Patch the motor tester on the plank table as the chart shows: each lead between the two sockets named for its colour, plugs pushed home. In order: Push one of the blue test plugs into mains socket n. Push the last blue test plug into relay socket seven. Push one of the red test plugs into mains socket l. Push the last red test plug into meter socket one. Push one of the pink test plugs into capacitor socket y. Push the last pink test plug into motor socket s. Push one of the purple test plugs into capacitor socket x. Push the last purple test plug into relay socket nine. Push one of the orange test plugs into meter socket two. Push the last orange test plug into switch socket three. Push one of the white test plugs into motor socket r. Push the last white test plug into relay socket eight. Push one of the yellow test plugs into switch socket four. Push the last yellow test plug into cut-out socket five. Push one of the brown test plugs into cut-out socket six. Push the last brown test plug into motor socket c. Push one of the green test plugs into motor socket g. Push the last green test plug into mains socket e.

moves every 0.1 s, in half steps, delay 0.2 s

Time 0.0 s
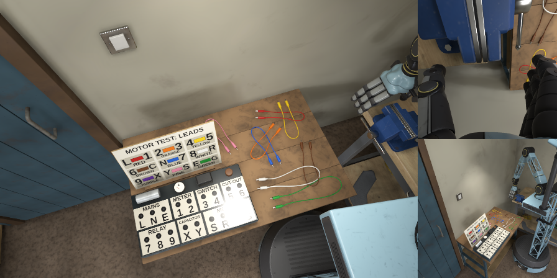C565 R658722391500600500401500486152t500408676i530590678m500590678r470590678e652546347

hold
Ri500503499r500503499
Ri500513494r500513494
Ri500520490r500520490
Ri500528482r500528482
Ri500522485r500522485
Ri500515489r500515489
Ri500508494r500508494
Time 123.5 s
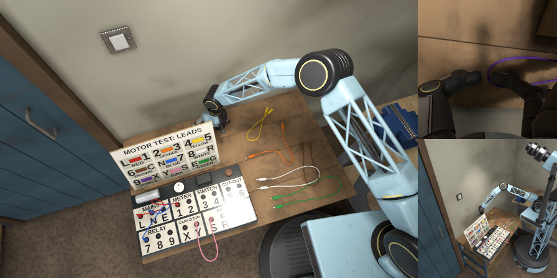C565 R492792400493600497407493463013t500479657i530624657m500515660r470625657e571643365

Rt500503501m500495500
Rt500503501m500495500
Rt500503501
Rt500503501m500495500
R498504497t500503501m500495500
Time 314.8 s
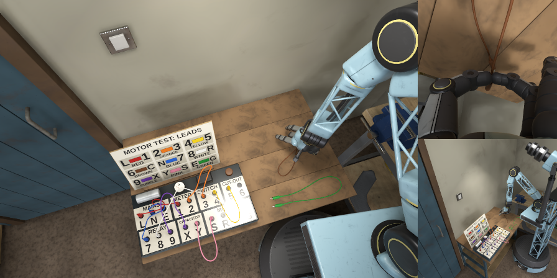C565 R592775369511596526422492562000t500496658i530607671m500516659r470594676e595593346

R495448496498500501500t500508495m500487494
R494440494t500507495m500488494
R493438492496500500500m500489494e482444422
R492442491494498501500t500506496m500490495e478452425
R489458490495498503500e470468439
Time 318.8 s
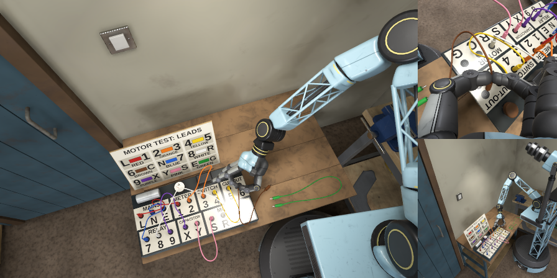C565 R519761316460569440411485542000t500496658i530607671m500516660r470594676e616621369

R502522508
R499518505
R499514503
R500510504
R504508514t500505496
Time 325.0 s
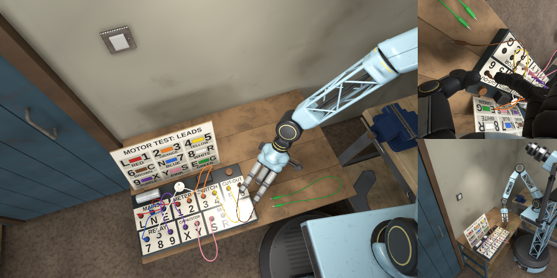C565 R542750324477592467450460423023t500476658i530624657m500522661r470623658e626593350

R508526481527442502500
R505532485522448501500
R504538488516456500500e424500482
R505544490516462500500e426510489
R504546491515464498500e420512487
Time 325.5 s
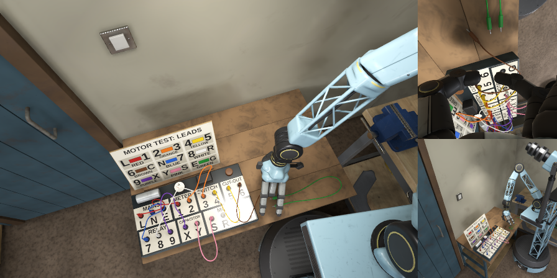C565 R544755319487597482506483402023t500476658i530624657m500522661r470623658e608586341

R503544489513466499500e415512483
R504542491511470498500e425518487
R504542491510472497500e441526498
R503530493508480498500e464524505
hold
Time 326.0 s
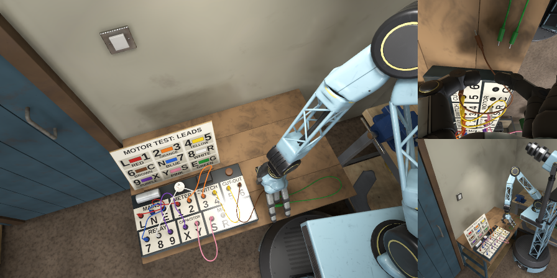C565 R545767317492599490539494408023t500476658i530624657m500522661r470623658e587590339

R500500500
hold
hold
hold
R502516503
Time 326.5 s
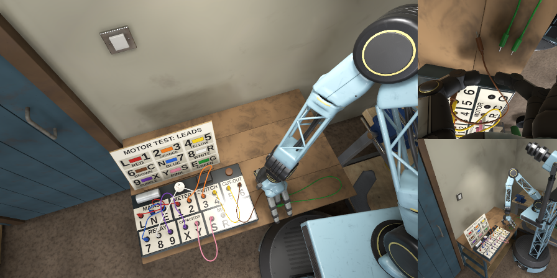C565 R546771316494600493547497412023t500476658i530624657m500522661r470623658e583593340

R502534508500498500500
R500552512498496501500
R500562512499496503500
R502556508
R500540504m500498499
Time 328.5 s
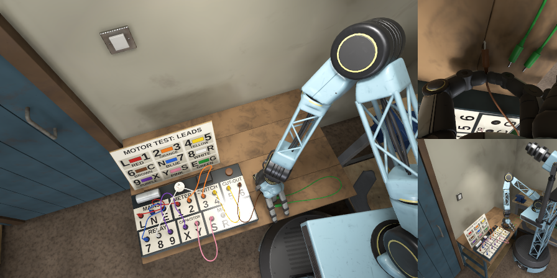C565 R546787318493599492549497413000t500486659i530624657m500508661r470623658e583612356

R502452499i500492506r500493505
R502440499i500492506r500495504e487420428
R499436498i500492506r500495504e503426435
R497450499i500492505r500493504e522452466
R500470500i500492505r500496502e527478491
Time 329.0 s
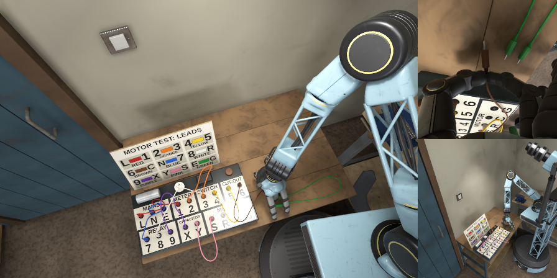C565 R546777318493599492549497413000t500487658i530616664m500507660r470613667e581599345

R503488501t500513492i500492505r500497502
Ri500492505r500494503
Ri500492505r500493504
Ri500492504r500496502
R499498498t500512492m500481487r500496502
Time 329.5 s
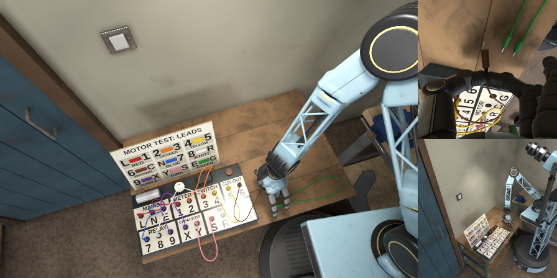C565 R546770318493599492549497413000t500487658i530604672m500507660r470606671e586592340

R495480496498500501500t500511494m500483489r500496502
R490460495496500505500t500510494i500497501m500485490
R484440489495502510500t500509495m500486491r500497501e562464486
R477426486492502514500t500508495m500487492e573456477
R473424481490502515500r500498501e580464485
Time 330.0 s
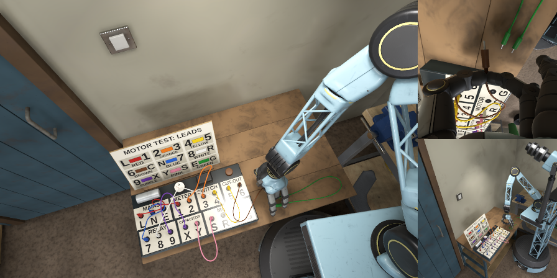C565 R545765318492599491549496413000t500487658i530596676m500507661r470598675e591589340

R465436477488504519500m500488493r500498501e577482500
R457448472483506522500t500507496e576504522
R443460464480506528500m500489493e574530549
R427476455474506539500e560560576
R418496449468508545500
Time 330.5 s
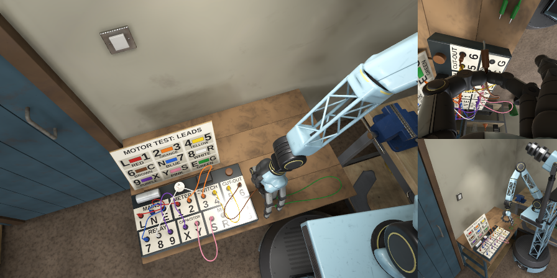C565 R536747312476596483546496411000t500487658i530594676m500507661r470595676e609581337

R417514447467508543500
R421526450469508542500e470610586
R431538455472506538500e452612575
R446546460474504534500e443612564
R473550474482504525500e456600552
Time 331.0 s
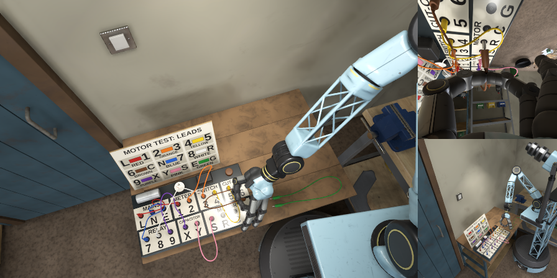C565 R514746299443574464543489410000t500487658i530594676m500507661r470595676e613602357

R498554489489502513500e478584541
R509546499e493560527
R509532504e500536516
R507516500e500514507
R504504500e498504501
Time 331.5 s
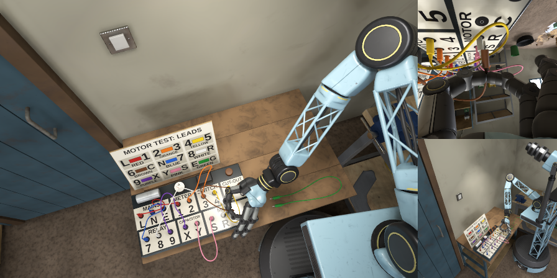C565 R507759293430557457543485411000t500487658i530594676m500507661r470595676e604625370

R500500500500500500500e497498499
R500500500e497498499
Re499500498
hold
hold
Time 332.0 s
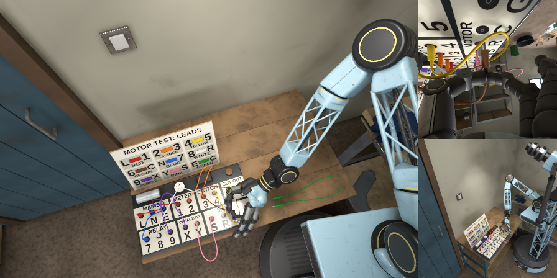C565 R508761293430557457543485411000t500487658i530594676m500507661r470595676e604627371

R504504502
R509510507
R509516507
R504518502
R502518499
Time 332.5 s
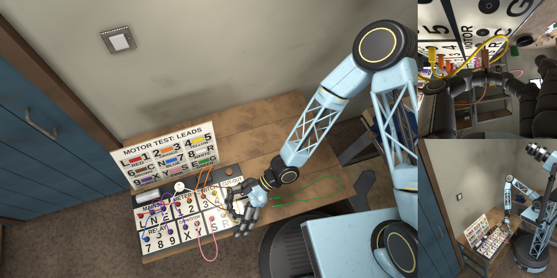C565 R509762294430557457543485411000t500487658i530594676m500507661r470595676e605628371

R503516501
R508510505
R516508507
R516510507
R510516505
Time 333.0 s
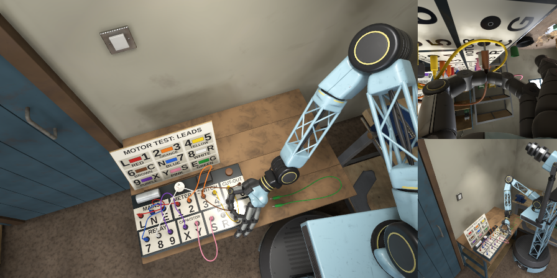C565 R510766294430557457543485411000t500487658i530594676m500507661r470595676e605632373

R507520503
Rm500488494
hold
hold
hold
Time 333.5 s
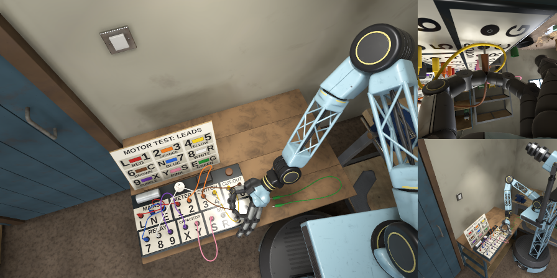C565 R511767295430556457543485411000t500486659i530594676m500508660r470595676e606633373

hold
R504516502
R504520502
R504528502
R505534501
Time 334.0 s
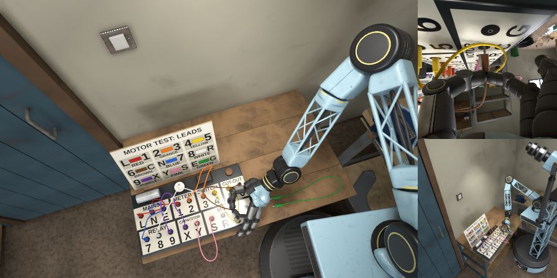C565 R511767295430556457543486411000t500486659i530594676m500508660r470595676e606633373

R507532500
R511528503
hold
hold
hold
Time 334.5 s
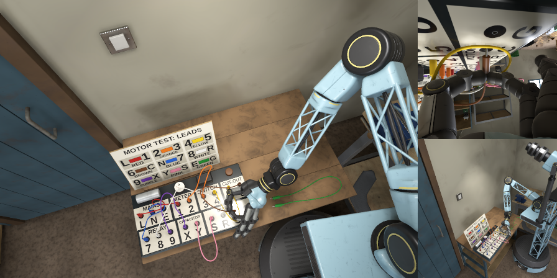C565 R509770294430557457544486411000t500487659i530594676m500507661r470595676e602635373

hold
hold
hold
hold
hold
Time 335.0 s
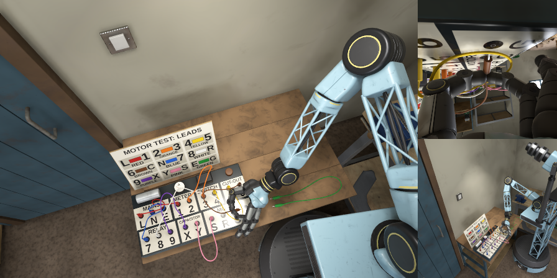C565 R511771295430557457543485411000t500487659i530594676m500507661r470595676e603636374

hold
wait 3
R497498499
R495492499
R492484498
R489478497
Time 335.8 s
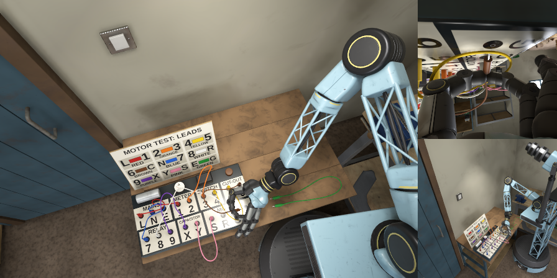C565 R510771295430557457543485411000t500487659i530594676m500507661r470595676e603636374

R489470497
R489464497
R495464496
R500466496
R502474499
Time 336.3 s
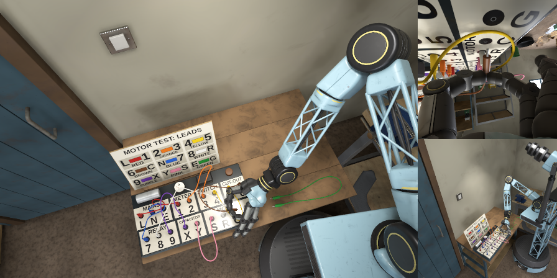C565 R508764294430557457543485411000t500487659i530594676m500507661r470595676e603630371

R502484499
hold
R500498500
hold
hold
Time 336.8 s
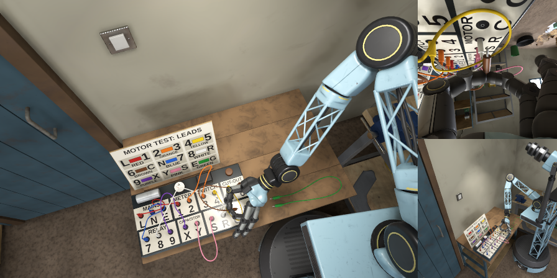C565 R508759294430557457543485411000t500487659i530594676m500507661r470595676e605624369

R500500500499500503500e506510506
R500500500500502507500e505516509
R500502500500506512500
R501504497499506517500
R502506499499508522500
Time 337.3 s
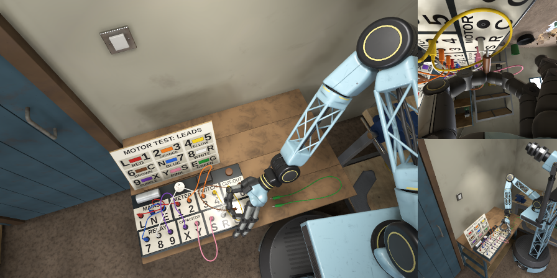C565 R508758294428555457543485411000t500487659i530594676m500507661r470595676e606626370

R502506503498510524500
R498510501498508520500
R497516499499504514500
R497524499501502509500
R496526498
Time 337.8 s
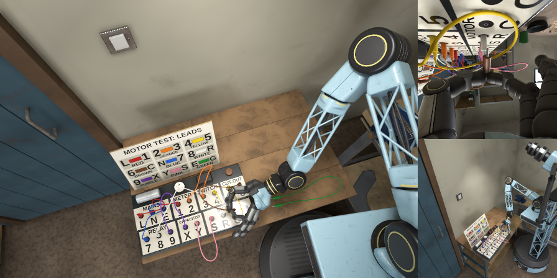C565 R507760294417540462538492408000t500487659i530594676m500507661r470595676e608640376

R496520498
R497514499
hold
R500502500
hold
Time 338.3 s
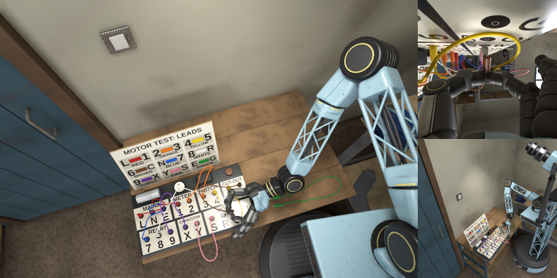C565 R506765294415537463538494408000t500487659i530594676m500507661r470595676e607648378

hold
R500502500
hold
R499504498
R499508498e501516502
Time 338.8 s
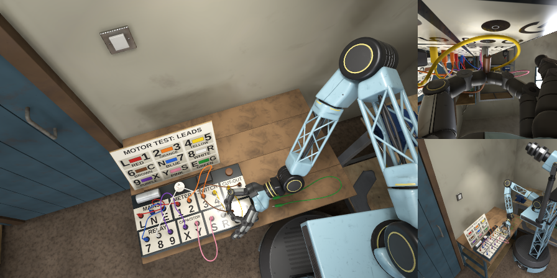C565 R506766294415537463538494408000t500487659i530594676m500507661r470595676e607649378

R499512498
R500512500
R500510500
R500508500
hold
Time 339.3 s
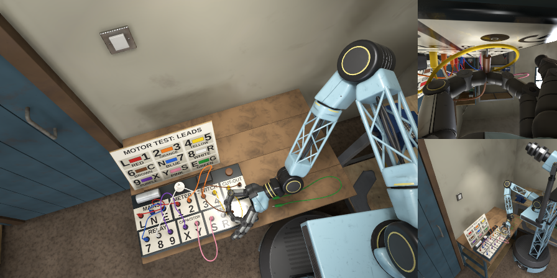C565 R506768293415537463538494408000t500487659i530594676m500507661r470595676e606652379

hold
R500502500
hold
hold
hold
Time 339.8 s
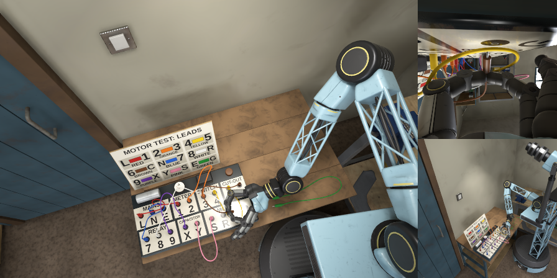C565 R506769293415537463538494408000t500487659i530594676m500507661r470595676e606652379

hold
hold
hold
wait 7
R503500501
R508498502
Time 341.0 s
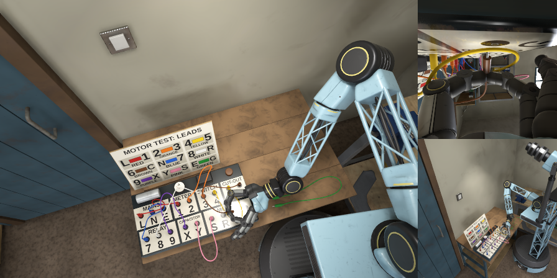C565 R506769293415537463538494408000t500487659i530594676m500507661r470595676e606652379

R514496503
R517496506
R521498508
R524500509
R524502509
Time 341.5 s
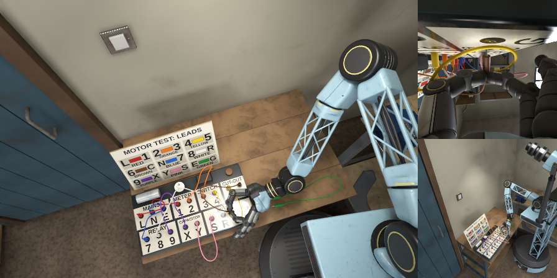C565 R508768294415537463538494408000t500487659i530594676m500508661r470595676e608651379

R521504508
R515510505
R509512504
R505510501
hold
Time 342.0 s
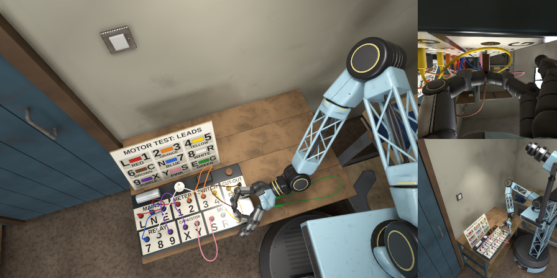C565 R513768296415537463538494408000t500486660i530594676m500508661r470595676e613651379

hold
hold
hold
R503510501
R503514501
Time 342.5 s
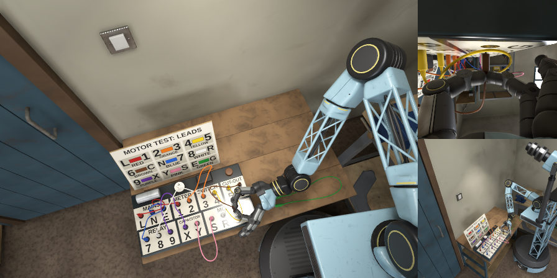C565 R513768296415537463538494408000t500486660i530594676m500508661r470595676e613651380

R503522501
R500526500
R497526499
R496530498
R496530498
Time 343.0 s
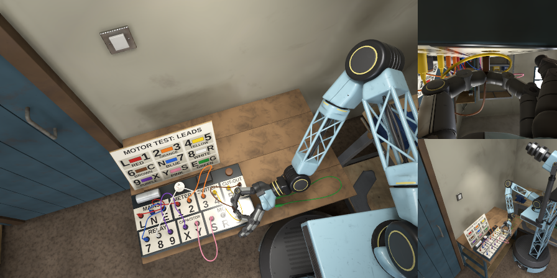C565 R513769296414536463538495408000t500486659i530594676m500508661r470595676e613653380

R496530498
hold
R496528498
hold
hold
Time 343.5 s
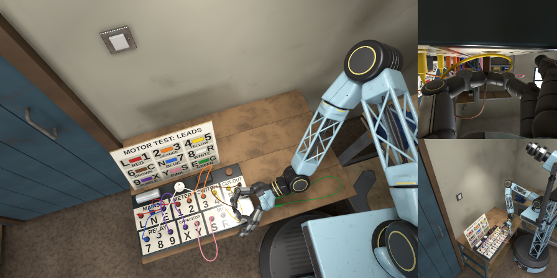C565 R513770296414536463538496407000t500486657i530594676m500508660r470595676e612653380

Rt500507497i500503499m500490495r500502499
R496524498t500500499i500514493m500499498r500514492
R496518498t500493501i500523487m500509500r500522487
R497512499t500490502i500522486m500513501e507514503
R499502498t500489503i500516489m500514502r500516489e508506502
R504494502t500488504i500511491m500508501r500511491
R518484510m500503500
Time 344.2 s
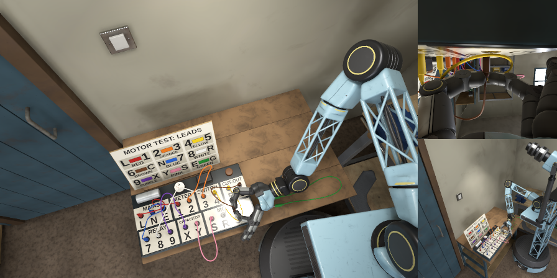C565 R512770295415537463538495408007t500484655i530614666m500515659r470614666e612653380

R538476521t500498500
R556472539t500501500i500501499m500499500r500504496
R566470551501500497500
R571476553504500488500t500502500
R570488547508500479500e542404465
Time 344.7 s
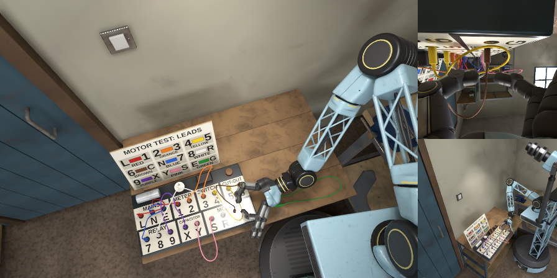C565 R520765300415538463537494407025t500474658i530625657m500522660r470622660e622646379

R560504534513500467500e516402460
R551516523515500456500e467394452
R539520511517498455500e424398447
R526522505516498460500
R522522501515500463500
